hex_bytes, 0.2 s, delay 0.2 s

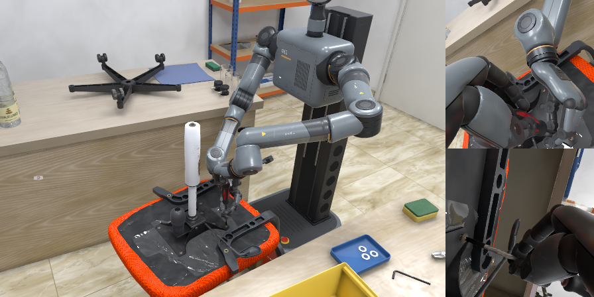R 33 888 963, -32 51 -80, 93 0 -37, 0, tips 18 44 123, 24 54 126, 6 46 124, -13 54 120. L 40 760 950, 1 100 9, 62 6 -78, 14, tips 22 -34 121, 25 -61 123, 6 -68 123, -14 -42 56. Camera 1584, 2 54 84, 100 -3 0

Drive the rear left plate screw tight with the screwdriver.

800800800800800800FFF8008008008008008008008008008008008008007FD7FC7FB7F7D79FFF800800800800800800800800800800800800
